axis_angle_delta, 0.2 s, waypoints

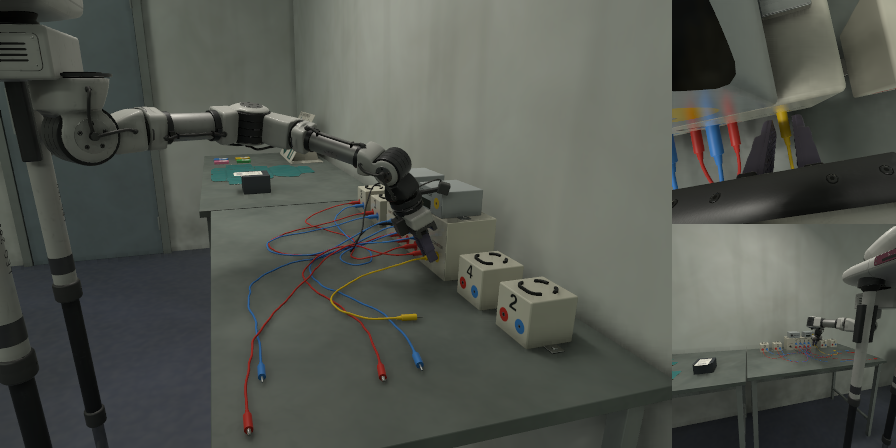R 920 -65 874, 42 0 -91, 0 -100 0, 20. Base. Camera 471 -944 1239, 25 93 -29, 97 -26 -1

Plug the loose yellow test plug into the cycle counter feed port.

position: -0.4 0.0 0.4; rotation: 0.63 -0.72 0.30 0.1; gripper: 2.5
base: 0.0 0.0 0.0
